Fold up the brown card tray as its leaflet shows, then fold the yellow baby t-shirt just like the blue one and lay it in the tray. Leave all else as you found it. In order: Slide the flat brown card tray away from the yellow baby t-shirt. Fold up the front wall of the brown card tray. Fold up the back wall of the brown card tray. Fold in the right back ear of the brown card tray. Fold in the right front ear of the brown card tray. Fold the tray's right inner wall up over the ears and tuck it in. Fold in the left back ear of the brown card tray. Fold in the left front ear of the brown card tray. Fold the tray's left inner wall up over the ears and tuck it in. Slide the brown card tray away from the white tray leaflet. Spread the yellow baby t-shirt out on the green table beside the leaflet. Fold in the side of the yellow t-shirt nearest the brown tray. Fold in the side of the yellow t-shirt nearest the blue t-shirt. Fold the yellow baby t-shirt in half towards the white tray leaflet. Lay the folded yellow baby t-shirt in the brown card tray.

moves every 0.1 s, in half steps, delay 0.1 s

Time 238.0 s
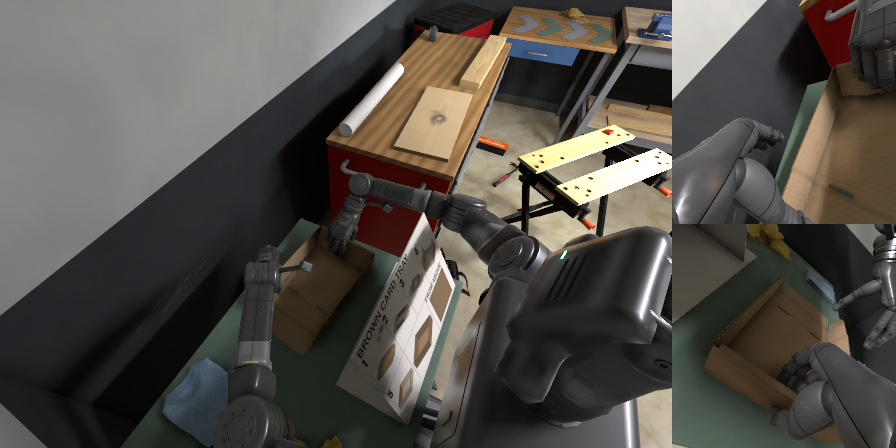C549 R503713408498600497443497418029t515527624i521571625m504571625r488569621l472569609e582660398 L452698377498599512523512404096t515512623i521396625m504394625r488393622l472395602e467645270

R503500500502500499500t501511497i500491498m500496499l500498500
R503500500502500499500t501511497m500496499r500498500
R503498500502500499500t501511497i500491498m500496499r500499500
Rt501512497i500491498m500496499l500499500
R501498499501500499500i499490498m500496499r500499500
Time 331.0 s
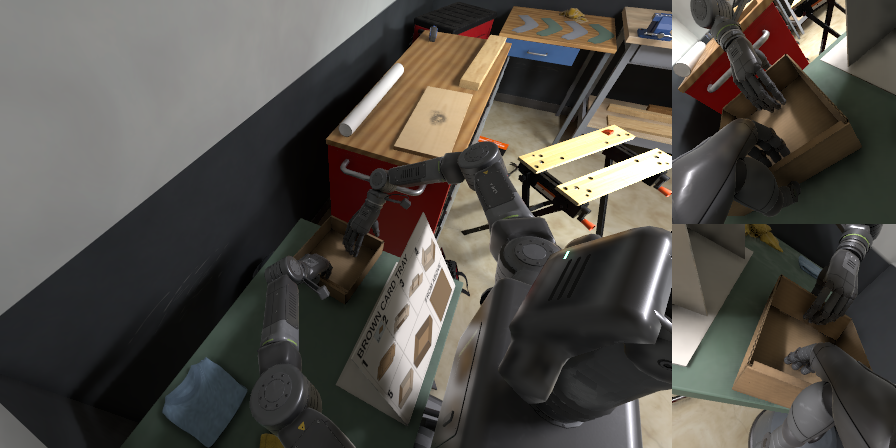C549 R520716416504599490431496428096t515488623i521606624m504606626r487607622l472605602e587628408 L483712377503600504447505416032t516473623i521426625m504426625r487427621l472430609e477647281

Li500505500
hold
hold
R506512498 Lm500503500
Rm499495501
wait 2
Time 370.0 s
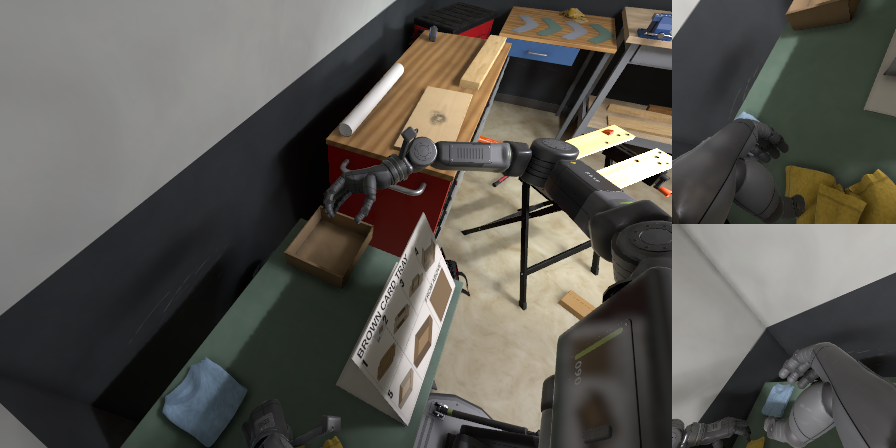C549 R501625368463531412408500539051t515514624i521580625m504580625r487580621l473583609e620619401 L469692275506599487541486410057t515489624i521417625m504417625r488417622l473415609e530674219

L492536488511548501500e500500500
L492530491515542502500e500500500
L493524492515534502500
L495516494514526504500e500500500
L496510495510518505500e501500504
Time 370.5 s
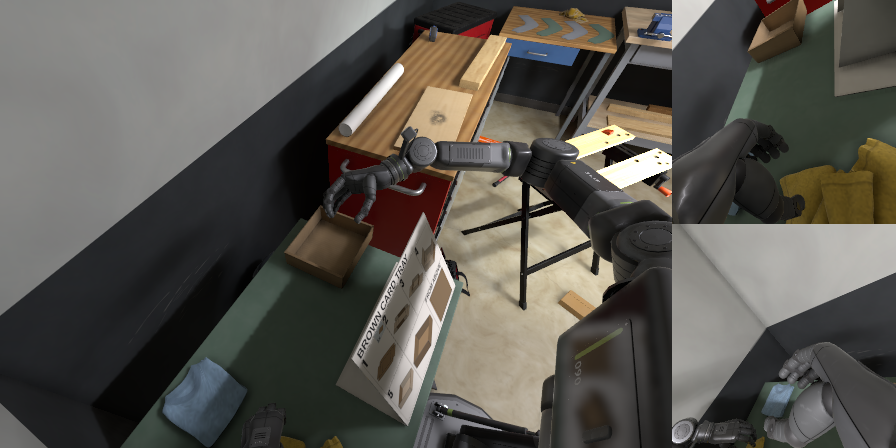C549 R501625368463531412408500539051t515514624i521580625m504580625r487580621l473583609e620619401 L467700274501600498507498400057t515489624i521417625m504417625r488417622l473415609e530674219

L500506497505510503500
hold
hold
L500500497t500499500i500501500m500501500r500501500l500501500
L497512497
L496524498500502500500t500497500i500503500m500503500r500503500l500503500
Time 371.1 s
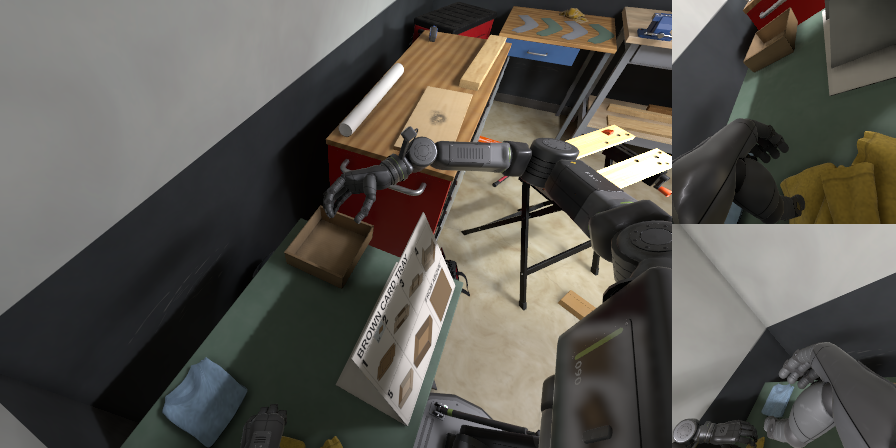C549 R501625368463531412408500539051t515514624i521580625m504580625r487580621l473583609e620619401 L466702274500600500502500400056t515489624i521418625m504418625r488417622l473415609e530674219

L496530498t500495500m500501500
L496532498500502500500t501488499i500506500m500503500r500504500l500503500
L496532498500504500500t500499500i500501500m501500500
L496532498t500493500i500505500m500504500l500502500
L497528497t500503501i500501500m500502500
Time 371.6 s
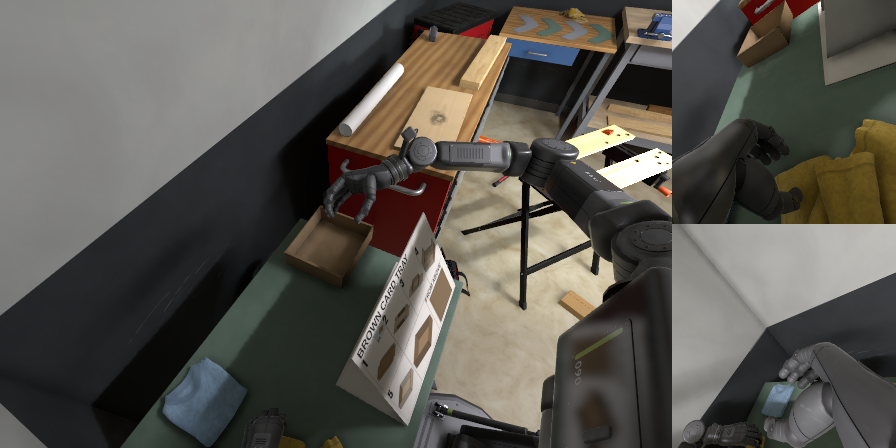C549 R501625368463531412408500539051t515514624i521580625m504580625r487580621l473583609e620619401 L465710274500600500499500400045t515481624i521422625m504420625r488422622l473419609e530673219

L500526497m500502500
L503514497i500499500
L503504497t500502500
Lt500502500
hold
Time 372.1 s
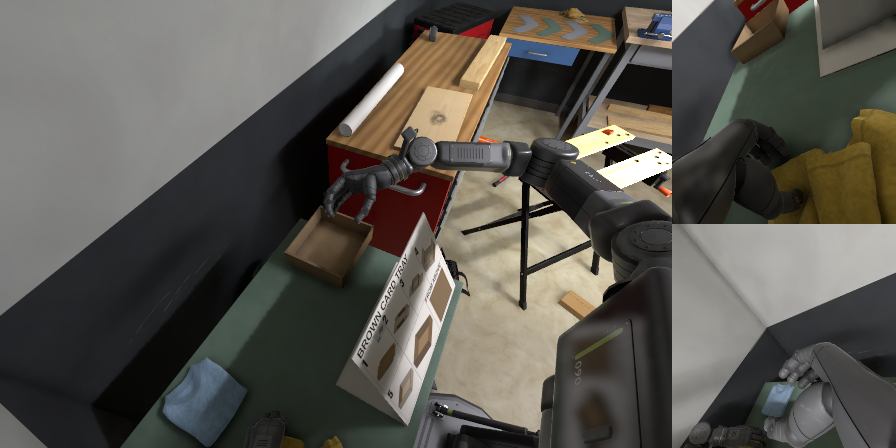C549 R501625368463531412408500539051t515514624i521580625m504580625r487580621l473583609e620619401 L465715274500600500499500400046t515483625i521423625m504422625r488422622l473420609e531674219

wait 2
L500500497t500501499
L500502497
L500502497
hold
L502502499t499501500
Lt499501501
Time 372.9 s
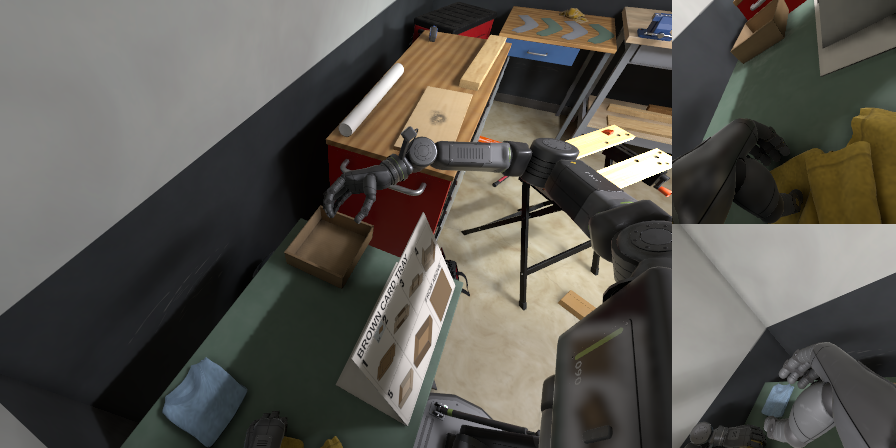C549 R502625368463531412408500539051t515514624i521580625m504580625r487580621l473583609e620619401 L465715274500600500499500400046t515484624i521423625m504422625r488422622l473420609e531674219

L500502497
L500502497
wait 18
L502504496
hold
L500504497t500499500r500503500l499503500
Lt500493500i500503500m500502500r500506500l499506500
Lt500497500m500503500r500503500l500503500
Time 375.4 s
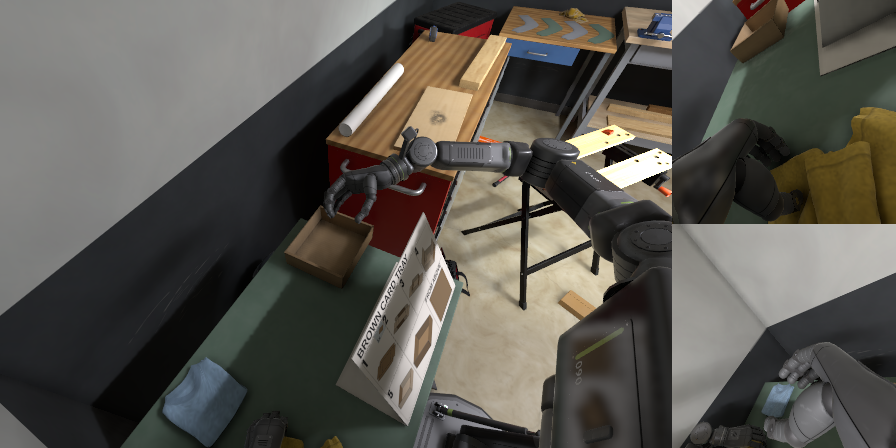C549 R502625368463531412408500539051t515514624i521580625m504580625r487580621l473583609e620619401 L464716274500600499500499400045t515483624i521424625m504423625r488424622l472423609e531674220

Lt500494499i500503500m500502500r500504500l500504500
Lt500499500i500501500r500501500l500499500
Lt500495500i500502500m500501500r500503500l500503500
L502504499t500501500i500501500r499500500l500501500
Lt500497500i500502500r500502500l500503500
Lt500487498i500506499m500503499r500504500l500504500
Lt501479496i499510498m500505499l500503500
L502506499t502471492i499514497m500508498l500503500
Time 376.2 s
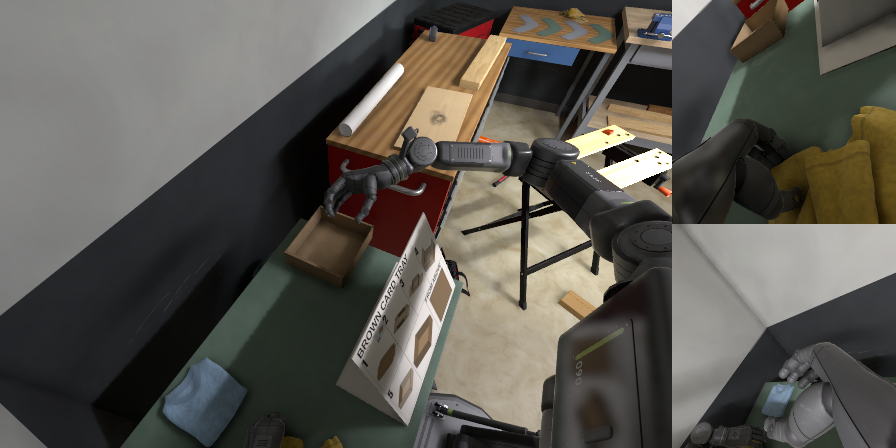C549 R502625368463531412408500539051t515514624i521580625m504580625r487580621l473583609e620619401 L464716274500600499500499400032t515476624i521431625m504427625r488431622l472429609e530674220

Li500511497m500508498r500503500l500503500
Lt501492498i500505499m500505499r500504500l500505500
Lt500504502i500501501m500503501r500506500l500505500
L503500497t499507503i500500501m500500501l500504500
L502502496t499508503m500501501r500504500l500504500
